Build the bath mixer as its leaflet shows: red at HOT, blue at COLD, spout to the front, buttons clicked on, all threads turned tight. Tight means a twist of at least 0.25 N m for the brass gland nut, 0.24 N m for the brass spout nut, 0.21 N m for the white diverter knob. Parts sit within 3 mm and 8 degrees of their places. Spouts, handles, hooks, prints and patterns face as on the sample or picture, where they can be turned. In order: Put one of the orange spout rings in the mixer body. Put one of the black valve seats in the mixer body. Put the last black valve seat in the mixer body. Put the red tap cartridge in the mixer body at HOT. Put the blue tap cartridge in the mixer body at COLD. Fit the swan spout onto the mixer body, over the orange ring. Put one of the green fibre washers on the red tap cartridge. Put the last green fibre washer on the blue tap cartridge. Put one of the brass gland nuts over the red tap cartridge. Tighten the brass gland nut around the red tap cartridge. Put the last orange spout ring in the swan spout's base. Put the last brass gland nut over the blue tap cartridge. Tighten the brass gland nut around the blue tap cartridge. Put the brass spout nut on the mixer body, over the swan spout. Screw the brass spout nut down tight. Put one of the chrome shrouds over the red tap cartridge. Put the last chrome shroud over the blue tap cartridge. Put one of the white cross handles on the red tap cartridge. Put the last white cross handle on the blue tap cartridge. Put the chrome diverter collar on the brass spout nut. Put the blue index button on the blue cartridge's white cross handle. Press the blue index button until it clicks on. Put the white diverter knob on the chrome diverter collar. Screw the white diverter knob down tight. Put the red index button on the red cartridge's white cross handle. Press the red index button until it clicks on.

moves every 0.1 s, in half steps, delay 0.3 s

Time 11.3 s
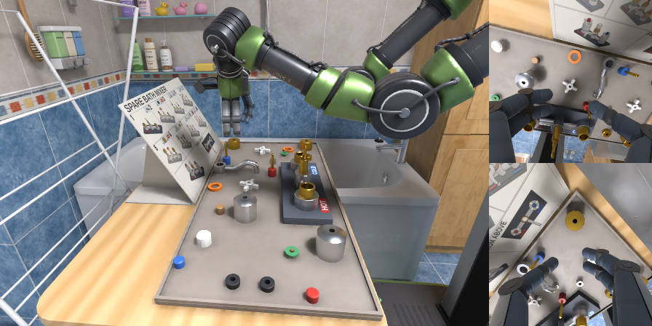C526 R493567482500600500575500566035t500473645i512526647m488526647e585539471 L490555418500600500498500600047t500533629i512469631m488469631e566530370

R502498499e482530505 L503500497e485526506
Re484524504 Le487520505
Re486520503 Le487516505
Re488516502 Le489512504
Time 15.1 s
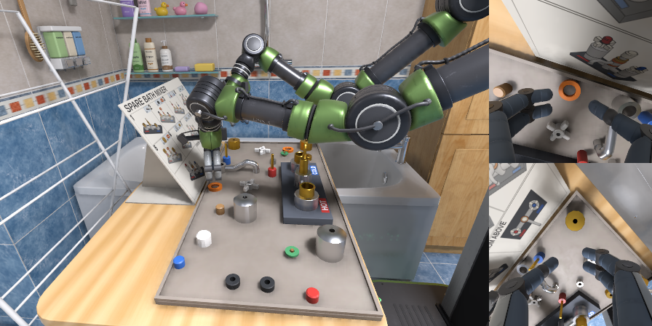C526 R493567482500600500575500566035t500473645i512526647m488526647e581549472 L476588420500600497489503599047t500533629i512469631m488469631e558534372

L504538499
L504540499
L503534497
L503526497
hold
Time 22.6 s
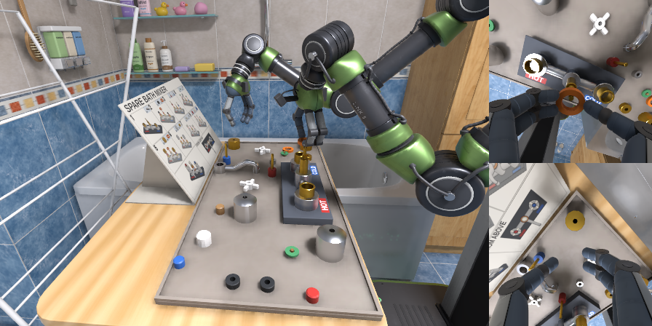C526 R493567482500600500575500566035t500473645i512526647m488526647e581549472 L536564412501600498480502598032t500526629i512477631m488477631e595566364

L502532499
L502532499
L502536499
L502542499
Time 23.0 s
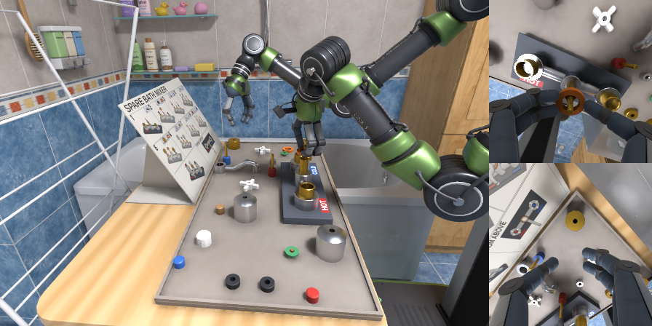C526 R493567482500600500575500566035t500473645i512526647m488526647e581549472 L535570412501600498480502598032t500526629i512477631m488477631e598568362

L502548499
L502548499
L502538499
L502526499
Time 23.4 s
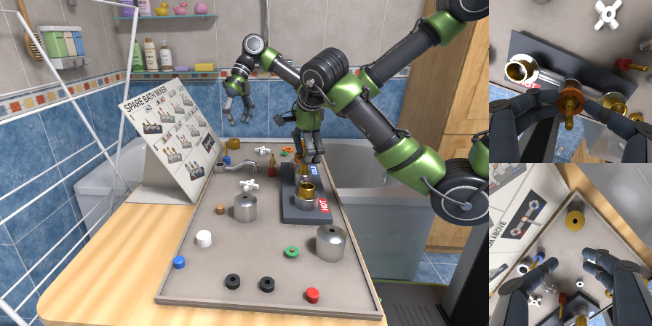C526 R493567482500600500575500566035t500473645i512526647m488526647e581549472 L535576412501600498480502598032t500526629i512477631m488477631e601569361

hold
hold
hold
hold
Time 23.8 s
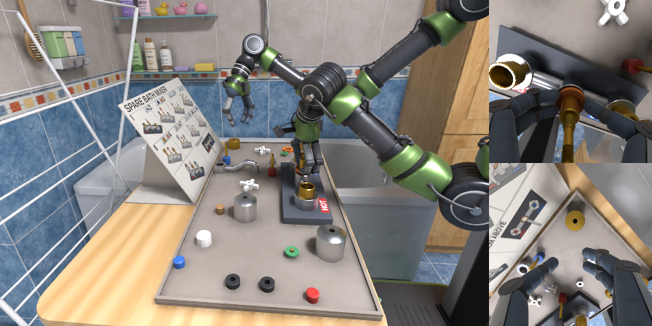C526 R493567482500600500575500566035t500473645i512526647m488526647e581549472 L536582412501600498480502598032t500526629i512477631m488477631e603570359

Lt500498499i500502499m500502499
Lt500499500i500501500m500501500
Lt500501500i500499500m500499500
Lt500502500i500498500m500498500
Lt500504500i500496500m500496500
Lt500505500i500495500m500495500
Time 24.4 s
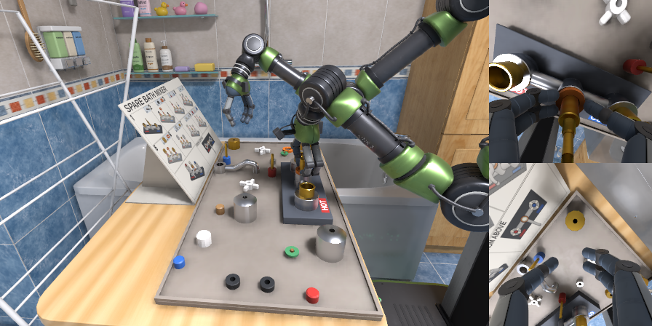C526 R493567482500600500575500566035t500473645i512526647m488526647e581549472 L535582412501600498480502598033t500526629i512477631m488477631e603570359

Lt500507503i500491503m500491503
hold
Li500495502m500495502
hold
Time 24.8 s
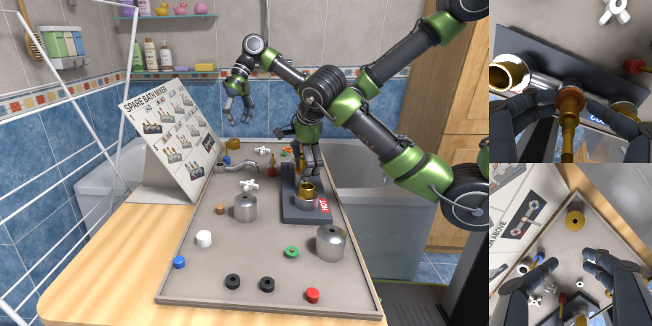C526 R493567482500600500575500566035t500473645i512526647m488526647e581549472 L535582412501600498480502598044t500532630i512471632m488471632e603570359

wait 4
L501494497
L501478497
L501454497
L501424497
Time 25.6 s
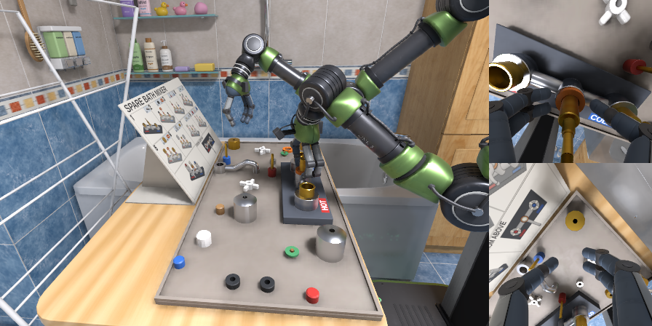C526 R493567482500600500575500566035t500473645i512526647m488526647e581549472 L536582412501600498480502598052t500535632i512466634m488466634e603570359

L503400497501500502500
L503380497507500508500
L505376496512500515500
L503404497509500512500
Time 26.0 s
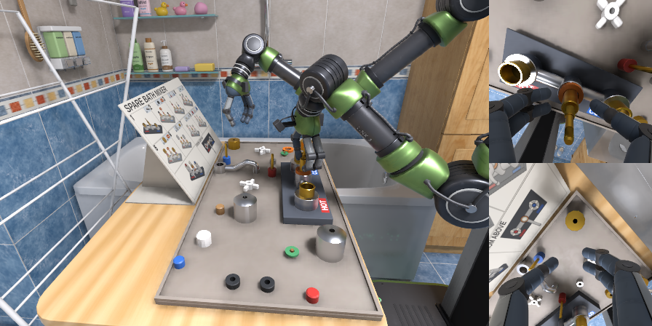C526 R493567482500600500575500566035t500473645i512526647m488526647e581549472 L535573412501600498481502598052t500535632i512466634m488466634e599568361

L504442499501500502500
L502476499495500491500
L500494500491500486500
hold
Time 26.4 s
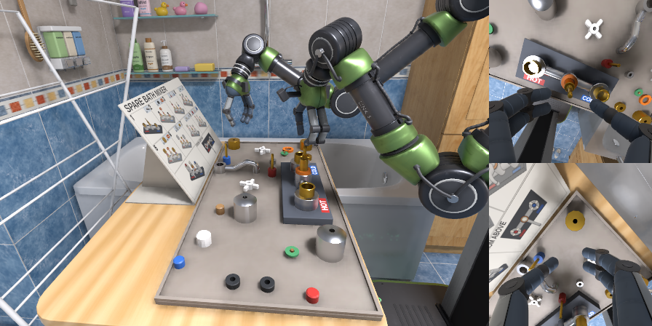C526 R493567482500600500575500566035t500473645i512526647m488526647e581549472 L536558412495600503481497598052t500535632i512466634m488466634e594565364

hold
hold
hold
hold
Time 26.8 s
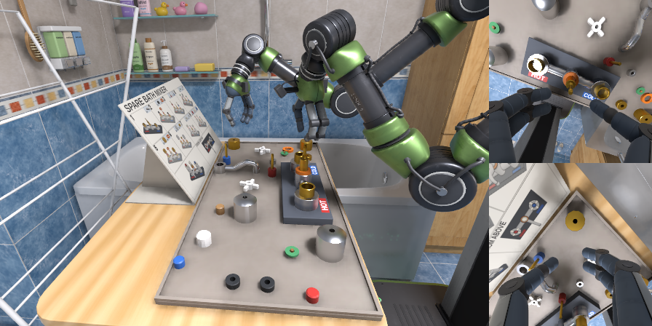C526 R493567482500600500575500566035t500473645i512526647m488526647e581549472 L535557412501600499481502598052t500535632i512466634m488466634e590563366

Lt500506505i500495505m500495505
Lt500518512i500482512m500482512
Lt500531513i500474513m500474513
Lt500531508i500472508m500472508
Lt500519502
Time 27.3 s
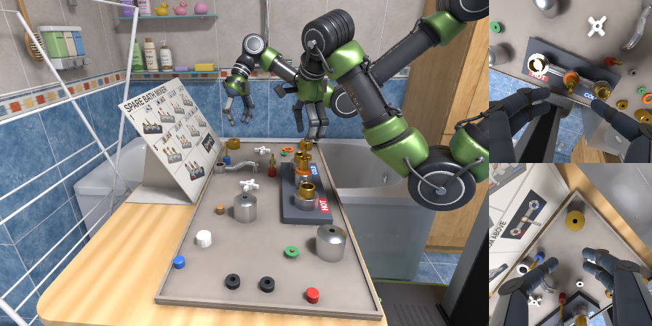C526 R493567482500600500575500566035t500473645i512526647m488526647e581549472 L535557412501600498480502598067t500543638i512459640m488459640e590563366

Lt500510499i500489500m500489500
Li500493499m500493499
hold
L501498497501500502500t500496500i500503500m500503500
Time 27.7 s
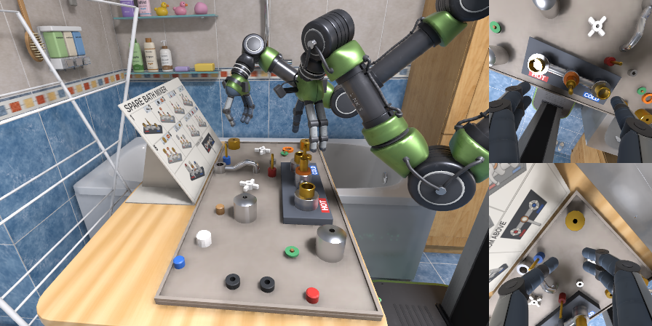C526 R493567482500600500575500566035t500473645i512526647m488526647e581549472 L535557412501600498480502598126t500573646i512430647m488430648e590563366

L501496491505498509500t500488500i500512500m500512500
L497494480513494517500t500488500
L483500444513480517500t500489499i500510499m500510499
L466508406509466512500t500489499i500510499m500510499
L452518375503456503500t500489500i500511500m500511500
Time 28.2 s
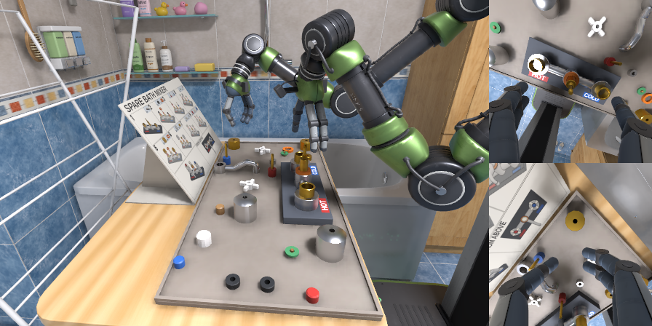C526 R493567482500600500575500566035t500473645i512526647m488526647e581549472 L535557411499600499480501598115t500567646i512435647m488435647e592564365

L445528356499452496500t500488500i500512500m500512500
L442534349496452491500t500487500i500512500m500512500
L440538345496454489500t500488500i500512500m500512500
L440542345496454489500t500488500i500512500m500512500
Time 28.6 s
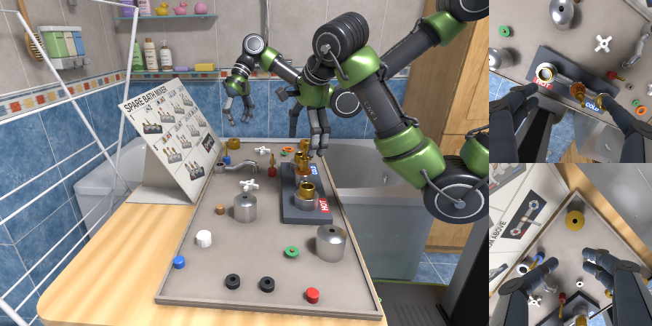C526 R493567482500600500575500566035t500473645i512526647m488526647e581549472 L530558398494600504465494593088t500553645i512448647m488448647e594567357

L440544345496454491500t500489500i500512500m500512500
L441548347498454494500t500496500i500503500m500503500
L441552347499454498500t500498500i500502500m500502500
L445556350500454500500t500498500i500502500m500502500
